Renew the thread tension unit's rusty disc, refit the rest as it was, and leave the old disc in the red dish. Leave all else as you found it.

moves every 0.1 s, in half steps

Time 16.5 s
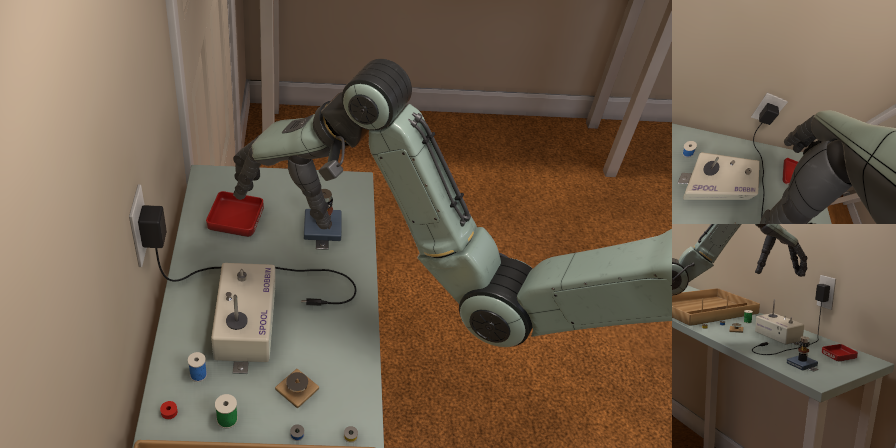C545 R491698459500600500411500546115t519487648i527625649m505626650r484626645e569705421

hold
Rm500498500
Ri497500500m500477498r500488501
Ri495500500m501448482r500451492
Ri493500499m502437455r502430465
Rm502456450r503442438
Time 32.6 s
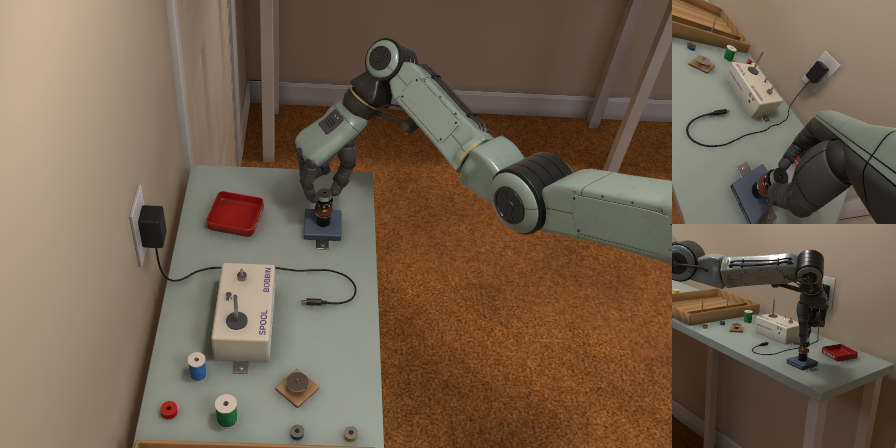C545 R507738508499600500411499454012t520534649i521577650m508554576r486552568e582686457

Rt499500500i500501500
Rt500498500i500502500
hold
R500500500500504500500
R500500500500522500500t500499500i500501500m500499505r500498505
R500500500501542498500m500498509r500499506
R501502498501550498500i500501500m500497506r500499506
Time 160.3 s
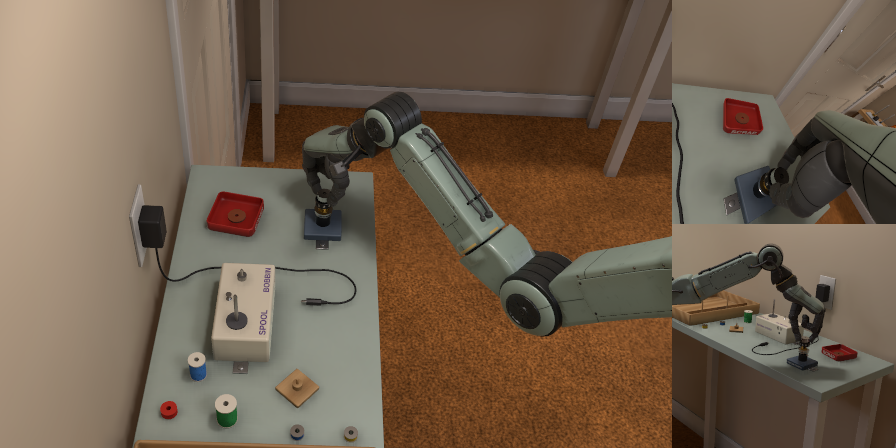C545 R508738508500600499435500576009t518536648i522575650m508553581r486549572e586712431

R499498497501574498500
R499500497501574498500i501489497m500500497r500501497
R498500499501576498500
R498500499501578498500
R498500499501576498500t504511497m500501499r500501499
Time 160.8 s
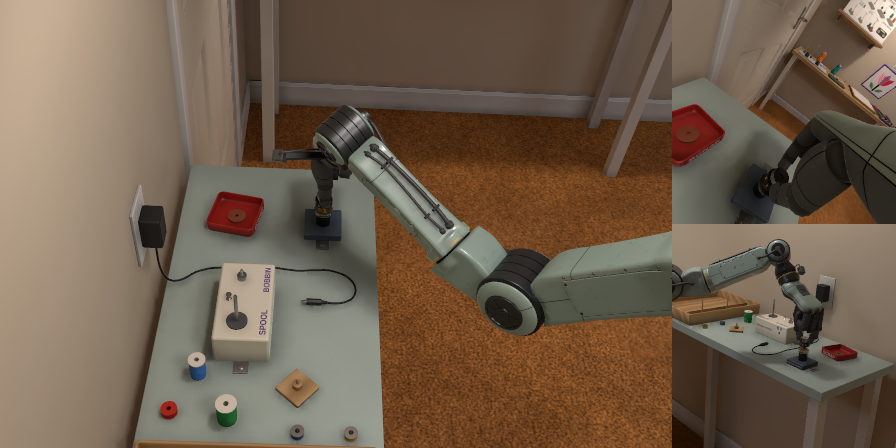C545 R508738509499600500508500600009t518536649i521575650m508553576r486551568e575707428

R498500499499570497500
R498500499499566497500
R501498498499562497500t503508498i501492498
R500498500499548497500t501503499i500497499
R498500499499530497500t499500500i500501500
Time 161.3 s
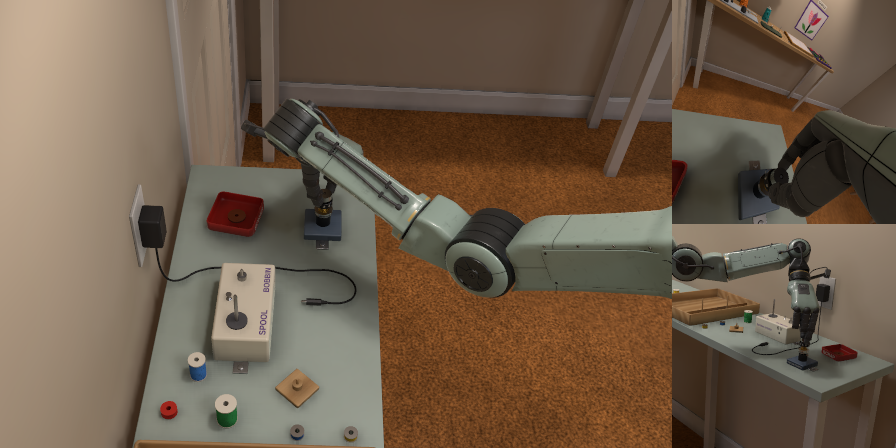C545 R508738509499600500562500578010t519536648i521575650m508554576r486552567e562691433

R499498497501514498500t500499500
R501498498
Rt501499500i500501500
R500500500t500497500i499503500
hold
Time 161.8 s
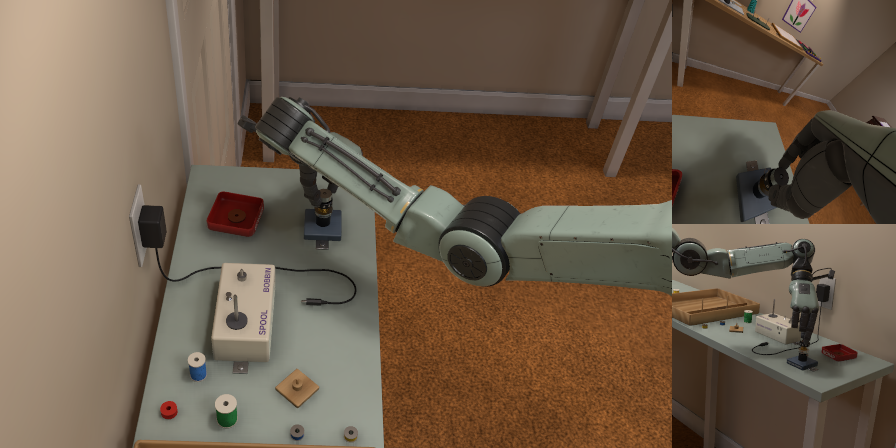C545 R508738508500600501567499574015t518533648i521579650m508554576r486552567e561688434

R500500500498496499500t500498500m500500502r500499503
R500500500498476499500t501499500m500496505r500497507
R500500500500454500500i500501500m500498508r500497508
R501500498502446501500m500500505r500498508
R500500500499438502500m500500503
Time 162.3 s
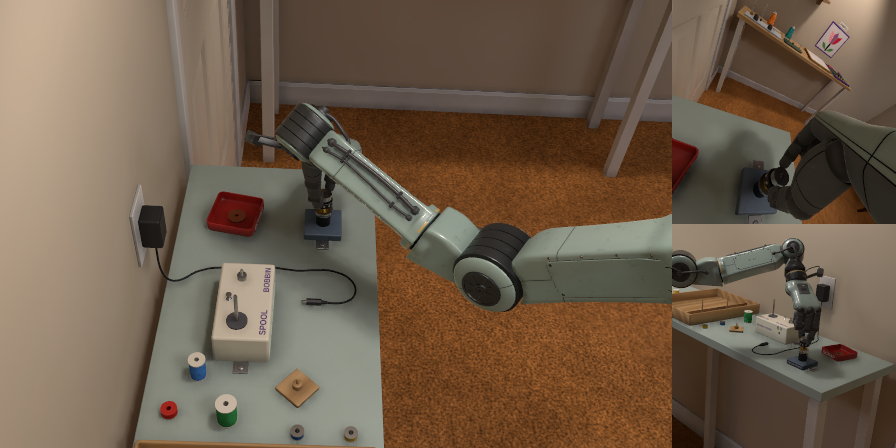C545 R507738508500600500538500593016t519532648i520581650m508552583r486548577e567698430

R502502501499428502500m500502505r500500504
R502502501500422500500
R502500501500422500500m500501504
R502498501499424502500m500500502
R500500500499426502500m500500502
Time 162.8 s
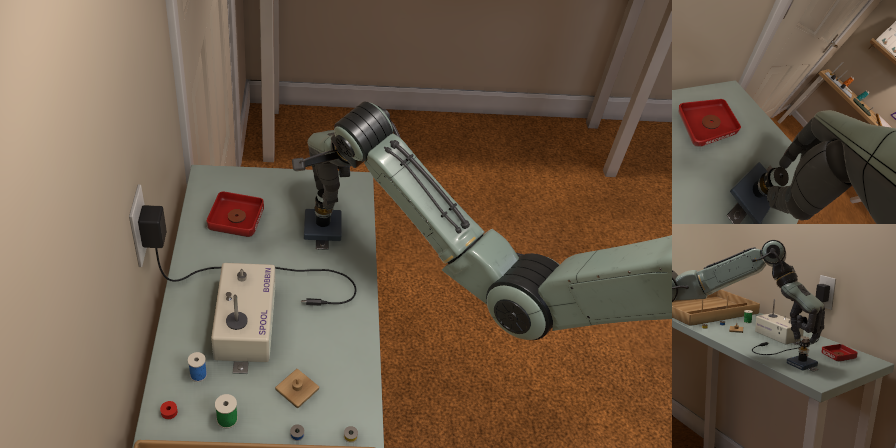C545 R508738508501600500467501594017t519532648i520581650m508553588r486548580e581710428

R500502500499426502500m500500501
R499500502499426502500m500500501
R499500502499426502500
R500500500499426502500
R502502501497426501500
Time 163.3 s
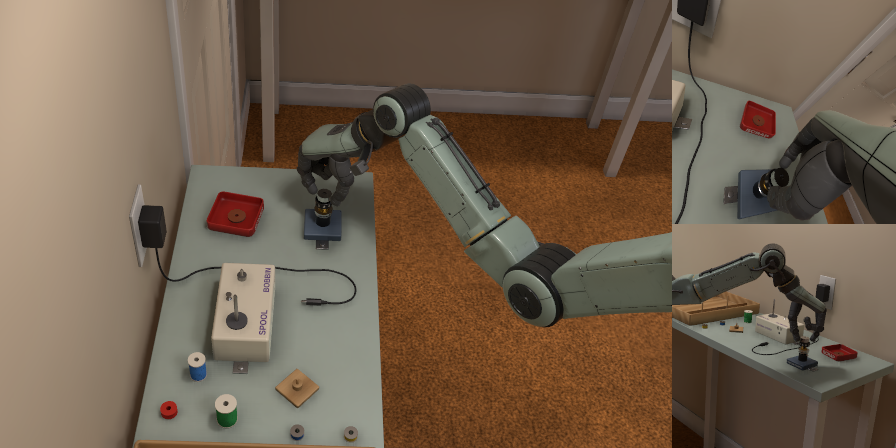C545 R508738508501600501414500550017t519532648i520581650m508553589r486548580e588711435

R502500501497426501500
R499498502497428501500
R499500502497428501500
R500500500498428499500
R502498501498436499500t500502500i500497500
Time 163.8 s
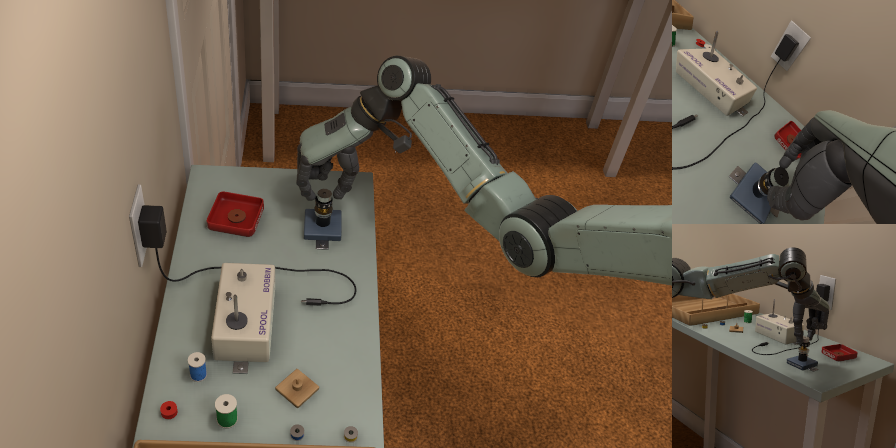C545 R507738508500600501401500484016t519532648i520581650m508553589r486548580e586699448

R500498500497458501500t500504500i500494500
R500498500497482501500t500504500i500494500
R501500498500500500500t500504500i500495500
R501500498501518498500t500501500i500497499
R501500498500542500500t501507498i502491497m500500498r500500498
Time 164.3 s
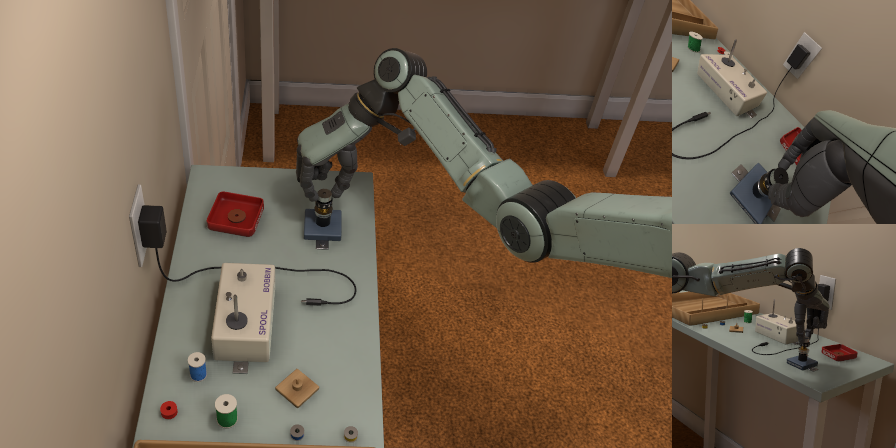C545 R507738508500600500402500481011t519535649i521576650m508553589r486548580e585695451

R500500500500562500500t502514496i503484495m500500496r500500496
R502500501500570500500t503517495i503482494
R501500498500572500500m500500496r500500496
R501500498500574500500m500500496r500500497
R501500498500574500500m500500496r500500497
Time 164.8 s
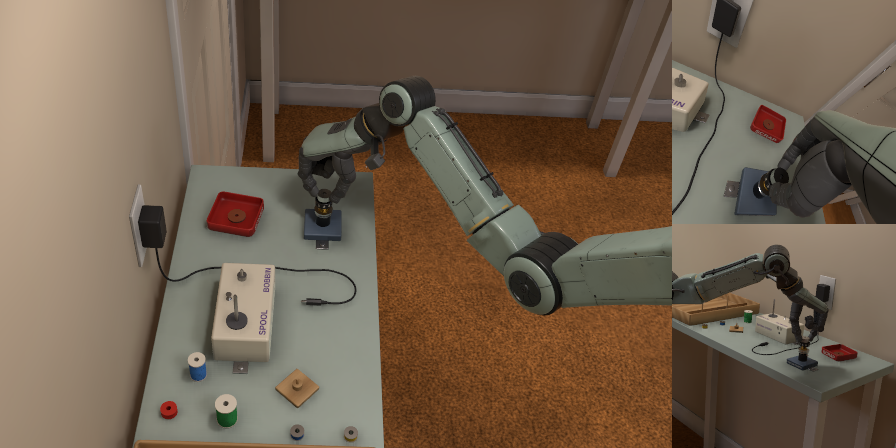C545 R508738508500600499411500546008t519537648i521575650m508553583r486548574e588709438

R500500500501572498500m500500496r500501497
R500500500501572498500
R501500498503572499500m500500496r500501497
R499500497503574499500
R499500497501574498500m500501497r500501497
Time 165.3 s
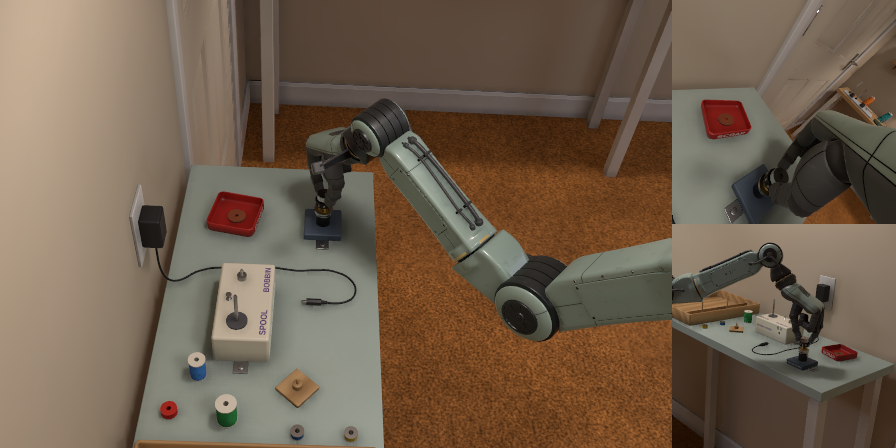C545 R508738508499600500461500592008t519537648i521575650m508553577r486550569e584712429

R498500499499574497500
R498500499499576497500
R499500497501578498500m500500499r500502499
R499500497501576496500
R498498499499570496500
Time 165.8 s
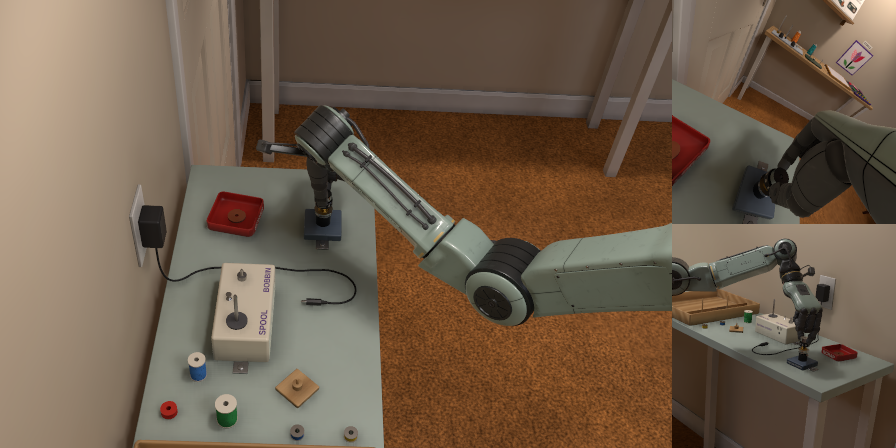C545 R508738509499600500531500595009t518536648i521574650m508554576r486552567e572703429

R498498499499566497500
R501498498501560498500t503511497i501489497
R501498498501544498500t501502499i500497499
Rt501500500i500501500
R499498497498484499500t501500500
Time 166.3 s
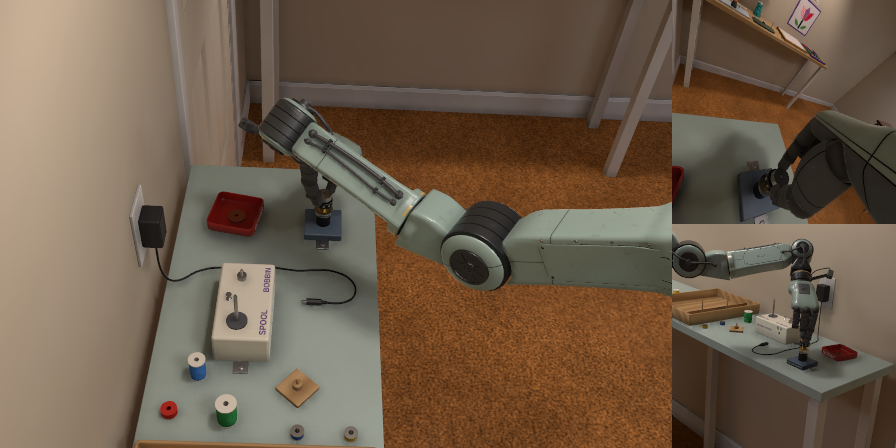C545 R507738509500600500562500578011t517535648i521576650m508554576r486552567e562690433

R501500498498456499500t501499500i500501500
R500500500500444500500
R500500500500436500500t501497500i500502500
R500500500500426500500
R500502500499422502500t500499500i500501499
